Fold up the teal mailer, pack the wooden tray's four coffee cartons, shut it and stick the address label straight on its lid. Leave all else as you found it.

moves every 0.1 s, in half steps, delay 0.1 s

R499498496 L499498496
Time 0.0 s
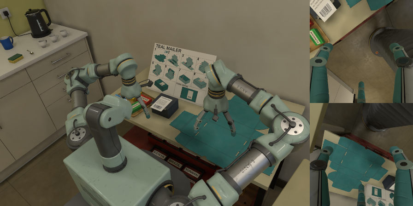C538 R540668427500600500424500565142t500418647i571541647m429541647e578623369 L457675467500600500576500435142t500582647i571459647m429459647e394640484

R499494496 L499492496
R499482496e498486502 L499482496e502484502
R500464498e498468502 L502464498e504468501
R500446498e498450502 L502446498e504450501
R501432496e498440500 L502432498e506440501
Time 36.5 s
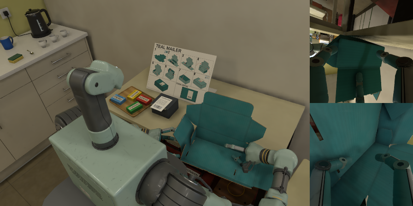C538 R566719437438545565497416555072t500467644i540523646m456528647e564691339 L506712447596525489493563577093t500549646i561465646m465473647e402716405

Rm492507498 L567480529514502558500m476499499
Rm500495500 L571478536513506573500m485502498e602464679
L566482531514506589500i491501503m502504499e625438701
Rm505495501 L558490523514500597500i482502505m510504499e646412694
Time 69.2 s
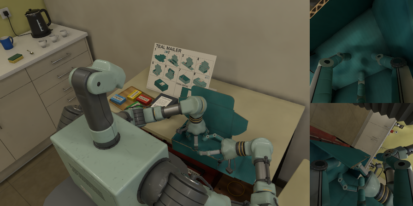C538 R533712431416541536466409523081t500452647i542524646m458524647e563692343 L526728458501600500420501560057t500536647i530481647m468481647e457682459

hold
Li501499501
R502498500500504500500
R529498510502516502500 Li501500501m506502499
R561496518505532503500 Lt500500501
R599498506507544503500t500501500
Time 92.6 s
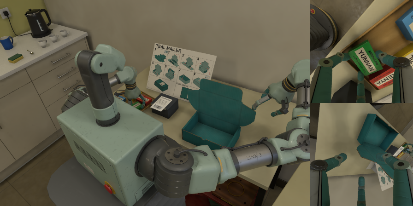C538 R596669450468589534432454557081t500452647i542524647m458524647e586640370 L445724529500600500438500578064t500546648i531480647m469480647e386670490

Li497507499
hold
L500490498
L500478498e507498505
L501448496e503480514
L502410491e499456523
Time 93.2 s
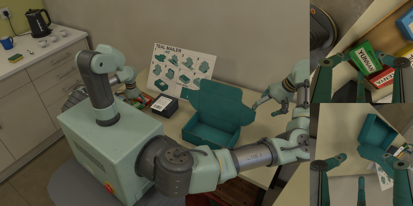C538 R596669450468589534432454557081t500452647i542524647m458524647e586640370 L445723529500600500438500578064t500546648i531480647m469480647e386670491

L522384479500498500500
L557378460500492498500
L595404435500486498500
L621442416502480498500
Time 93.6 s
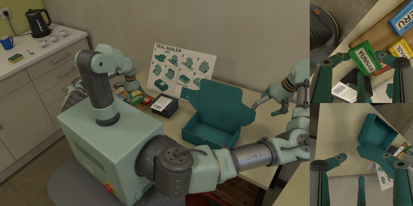C538 R596669450468589534432454557081t500452647i542524647m458524647e586640370 L448708527500600500437500578064t500546648i531480647m469480647e386661495

L639476402502478498500e608502531
L650494394502474498500e628514525
L659500388504474497500e647516519
L662502385504474497500e660510512
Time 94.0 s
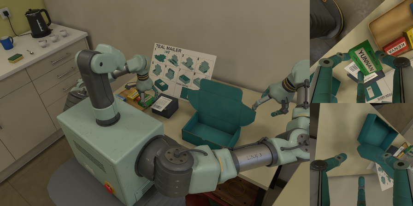C538 R596669450468589534432454557081t500452647i542524647m458524647e586640370 L470701512501600501428500570064t500546648i531480647m469480647e401659501

L664502383504478497500e669508500
L662502385502482498500e675506486
L662502385500488498500e678506470
L664502386e680506453
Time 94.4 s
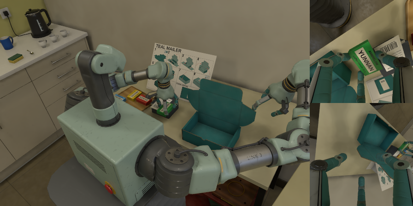C538 R596669450468589534432454557081t500452647i542524647m458524647e586640370 L497702493502600503420499560064t500546648i531480647m469480647e428660502

L670504385e682506434
L677504386e684506413
L675506388502500498500e678504394
L670504393e665500380
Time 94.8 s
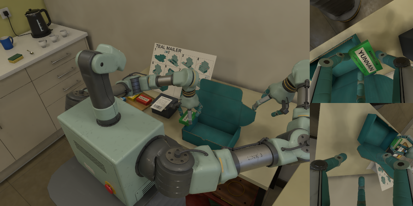C538 R596669450468589534432454557081t500452647i542524647m458524647e586640370 L528703472501600503418499557064t500546648i531480647m469480647e465660488

L650504406e640496379
L627504421e617494384
L589502445
L549500470
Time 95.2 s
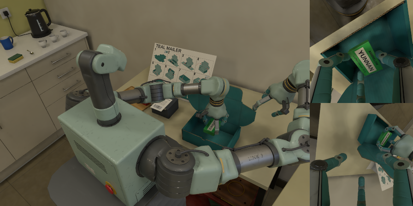C538 R597669450468589534432454557081t500452647i542524647m458524647e586640370 L551704458502600504418499557064t500546648i531480647m469480647e483659473

hold
hold
hold
hold
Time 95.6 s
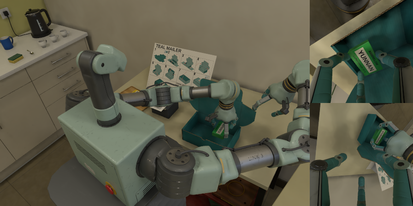C538 R596669450468589534432454557081t500452647i542524647m458524647e586640370 L558705454502600504418500557064t500546648i531480647m469480647e488658466

hold
hold
L494496501
hold
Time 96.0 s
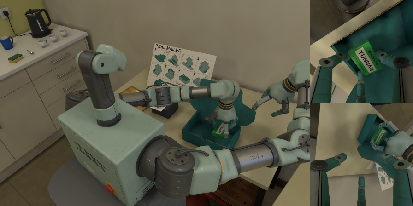C538 R597669450468589534432454557081t500452647i542524647m458524647e586640370 L558705454502600504418500557064t500546648i531480647m469480647e488658466

L492496502
hold
hold
hold
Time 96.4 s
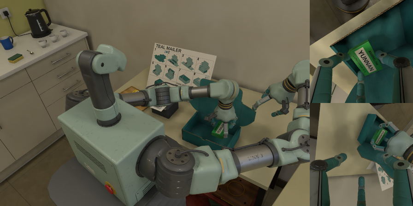C538 R597669450468589534432454557081t500452647i542524647m458524647e586640370 L557705454503600504418500557064t500546648i531480647m469480647e488658467

L499540504
L500578510
L500600510
L499584506
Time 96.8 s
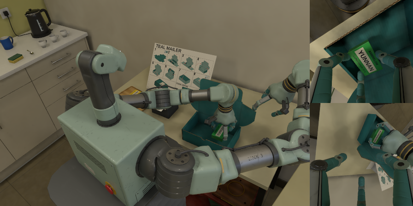C538 R597669450468589534432454557081t500452647i542524647m458524647e586640370 L558712455502600503418500557064t500546648i531480647m469480647e487661465

L498562502
L496544499
L496526499
hold
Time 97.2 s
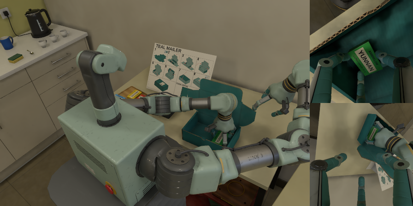C538 R597669450468589534432454557081t500452647i542524647m458524647e586640370 L558724456502600504418500557064t500546648i531480647m469480647e486668462

hold
hold
Lt500510500i500502500m500502500
Lt500509500
Lt500509500
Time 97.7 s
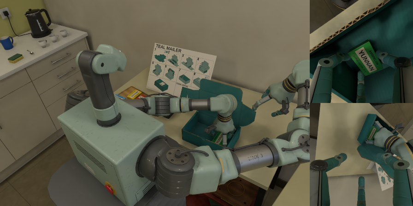C538 R597669450468589534432454557081t500452647i542524647m458524647e586640370 L558725456502600504418500557066t500551648i531481647m469481647e486668461

Lt500509499i500501500
Lt500509499
Lt500508499
hold
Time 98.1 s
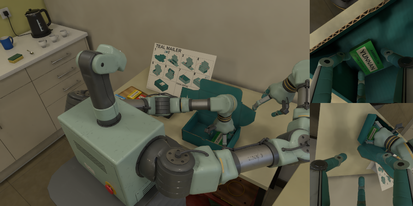C538 R597669450468589534432454557081t500452647i542524647m458524647e586640370 L558725456502600504418500557074t500563647i531482647m469482647e486668461

Lt500503500
Lt500503500
hold
Lt500502500
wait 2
L499476496
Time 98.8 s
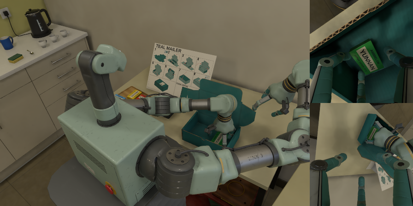C538 R597669450468589534432454557081t500452647i542524647m458524647e586640370 L558725456502600504418500557077t500568647i531482647m469482647e486668461

L499450496
L491408498
L476384505
L449398521
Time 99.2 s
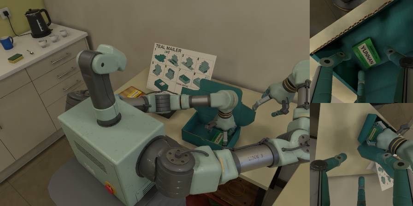C538 R597669450468589534432454557081t500452647i542524647m458524647e586640370 L558716456503600504418500557077t500568647i531482647m469482647e487666463

L423432540
L385466567
L355480587e377506609
L328486607e346508614
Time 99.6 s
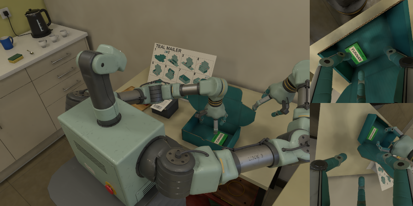C538 R597669450468589534432454557081t500452647i542524647m458524647e586640370 L545705463503600504418500557077t500568647i531482647m469482647e479661476

L314488616e326506605
L312492618e318502589
L318492617498498502500e320502568
L334496618498486502500e332498547
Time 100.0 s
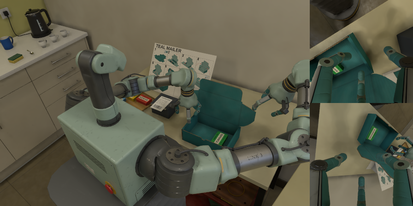C538 R596669450468589534432454557081t500452647i542524647m458524647e586640370 L516703482503600504418500557077t500568647i531482647m469482647e452662494

L352498622498468502500e349494531
L370498633498438500500e368486521
L383498645498412500500e391480514
L393498653496390501500e413472512
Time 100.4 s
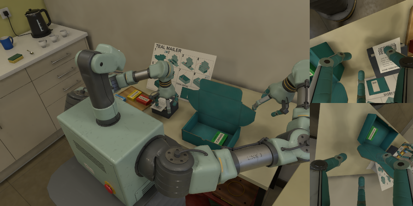C538 R596669450468589534432454557081t500452647i542524647m458524647e586640370 L492703503502600503408501539077t500568647i531482647m469482647e425661501

L401496655496380501500e437470509
L408496650496382501500e457472507
L413498641498388500500
L414506630498402500500
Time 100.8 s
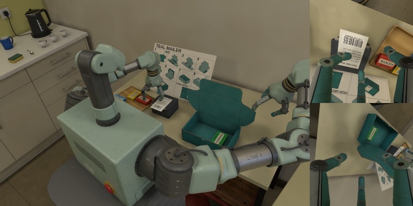C538 R596669450468589534432454557081t500452647i542524647m458524647e586640370 L477703529500600501404500474077t500568647i531482647m469482647e412656503

L416514617500414500500
L426518599500430500500
L442520575500446500500
L461516549500464500500
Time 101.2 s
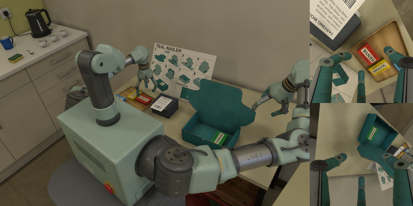C538 R596669450468589534432454557081t500452647i542524647m458524647e586640370 L464706548500600499427500431077t500568647i531482647m469482647e409653504

L479510527502480500500
L490502510
hold
hold
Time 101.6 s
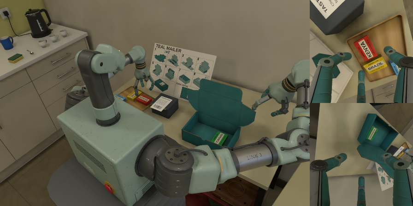C538 R596669450468589534432454557081t500452647i542524647m458524647e586640370 L460708553500600500436500423077t500568647i531482647m469482647e409653504

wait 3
L501496496
L503496495
hold
hold
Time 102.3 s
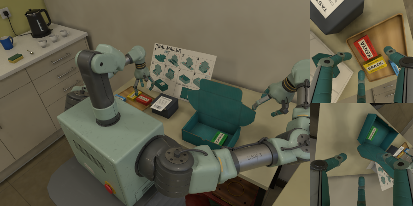C538 R596669450468589534432454557081t500452647i542524647m458524647e586640370 L460708553500600500436500423077t500568647i531482647m469482647e409653504

hold
hold
L504530497
L506562499
L504582499500502500500
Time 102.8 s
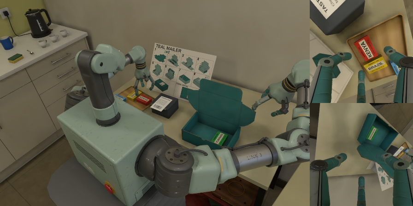C538 R596669450468589534432454557081t500452647i542524647m458524647e586640370 L460708553500600500436500423077t500568647i531482647m469482647e409653504

L500574498
L494550493
L491530486
L491514488
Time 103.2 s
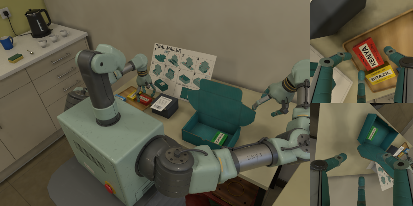C538 R596669450468589534432454557081t500452647i542524647m458524647e586640370 L461721553500600500436500424077t500568647i531482647m469482647e412659502

L492510489
hold
hold
hold
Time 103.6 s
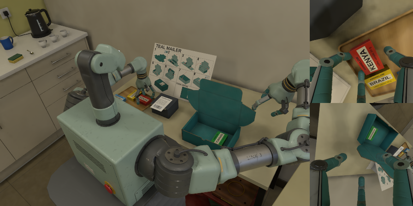C538 R596669450468589534432454557081t500452647i542524647m458524647e586640370 L460724552500600500435500424077t500568647i531482647m469482647e410661501

hold
hold
Lt500490501
hold
Lt500490501
